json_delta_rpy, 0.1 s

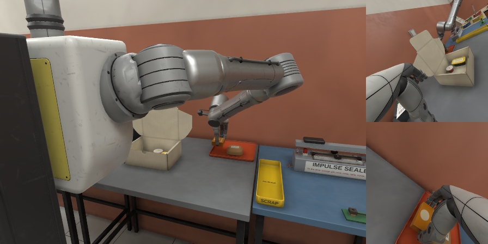R 739 -212 864, 0 2 -100, 100 4 0, 64, tips 12 9 134, 25 90 135, 7 90 135, -11 90 131. L 522 295 948, 22 -21 -95, -68 67 -30, 104, tips 9 10 133, 25 -112 135, 6 -113 135, -12 -114 131. Base. Camera -300 -426 1265, 90 34 -28, 35 -94 -2

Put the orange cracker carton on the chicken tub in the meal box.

{"right": {"position": {"x": 0.0, "y": -0.1, "z": 3.7}, "grip": 0.48}, "left": {"position": {"x": -0.3, "y": 0.1, "z": 0.2}}}
